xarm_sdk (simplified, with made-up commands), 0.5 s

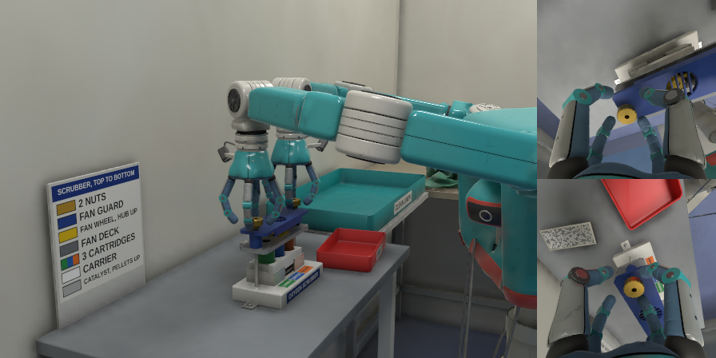R 492 -76 959, 0 0 -100, 5 100 0, 49, tips 0 -31 123, 32 0 123, 0 32 123, -32 0 123. L 557 77 960, 1 0 -100, -5 -100 0, 50, tips 0 32 123, 32 0 123, 0 -32 123, -32 0 123. Base. Camera 446 1161 1251, 7 -98 -20, -100 -7 -1
right.set_servo_cartesian([491.9, -76.1, 959.1, 179.8, -0.1, 177.3])
right.set_gripper_position(334)
right.move_thumb(0.0, -31.3, 123.0)
right.move_index(31.9, 0.0, 122.8)
right.move_middle(0.0, 31.6, 123.0)
right.move_ring(-31.7, 0.0, 123.0)
left.set_servo_cartesian([557.1, 77.4, 960.0, -179.9, -0.5, -2.8])
left.set_gripper_position(337)
left.move_thumb(0.0, 31.5, 122.9)
left.move_index(31.7, 0.0, 123.0)
left.move_middle(0.0, -31.8, 123.0)
left.move_ring(-31.8, 0.0, 123.0)
base.move(0.0, 0.0, 0.0)

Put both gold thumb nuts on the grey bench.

right.set_servo_cartesian([486.1, -69.4, 959.5, 179.9, -0.1, 177.2])
right.set_gripper_position(332)
right.move_thumb(0.0, -31.9, 123.5)
right.move_index(30.8, 0.0, 123.1)
right.move_middle(0.0, 31.9, 123.2)
right.move_ring(-31.8, 0.0, 123.5)
left.set_servo_cartesian([550.0, 85.3, 961.1, -180.1, -0.5, -2.8])
left.set_gripper_position(336)
left.move_thumb(0.0, 31.9, 122.7)
left.move_index(31.2, 0.0, 122.9)
left.move_middle(0.0, -31.8, 122.9)
left.move_ring(-31.3, 0.0, 123.2)
base.move(-0.1, 0.0, 0.0)
